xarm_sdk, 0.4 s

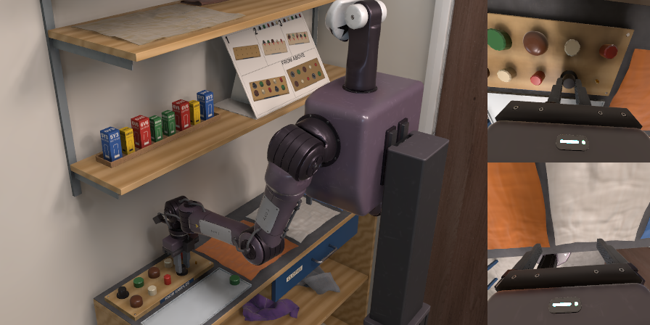R 391 -265 922, 0 0 -100, 0 -100 0, 110. L 525 169 865, 0 0 -100, 0 -100 0, 24. Base. Camera -575 1154 1966, 58 -68 -45, -76 -64 -1
right.set_servo_cartesian([390.6, -265.0, 922.2, -180.0, 0.0, 0.0])
right.set_gripper_position(850)
left.set_servo_cartesian([525.0, 168.6, 864.7, -180.0, -0.2, 0.3])
left.set_gripper_position(182)
base.move(0.0, 0.0, 0.0)

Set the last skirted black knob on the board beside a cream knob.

right.set_servo_cartesian([391.8, -264.9, 922.0, -180.0, 0.1, 0.0])
left.set_servo_cartesian([524.4, 168.5, 854.3, -180.2, 0.0, 0.2])
left.set_gripper_position(0)
base.move(0.0, -0.1, 0.0)
